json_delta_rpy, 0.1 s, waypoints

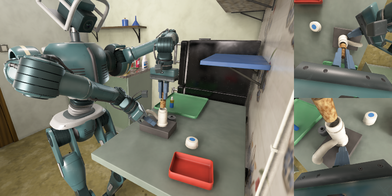R 385 121 950, 44 58 -68, 80 -60 1, 0. L 409 158 1076, 1 0 -100, -99 -10 -1, 10. Base. Camera 756 -373 1308, -59 72 -36, 77 64 0

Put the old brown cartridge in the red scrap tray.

{"right": {"position": {"x": -0.7, "y": -1.9, "z": -15.7}, "rotation": {"roll": -1.7, "pitch": 1.7, "yaw": -0.5}}, "left": {"position": {"x": 14.6, "y": -10.6, "z": 5.0}, "rotation": {"roll": -0.3, "pitch": 0.2, "yaw": 0.1}, "grip": 0.00}, "base": {"forward": -0.5, "left": 0.0, "turn_left": 0.0}}
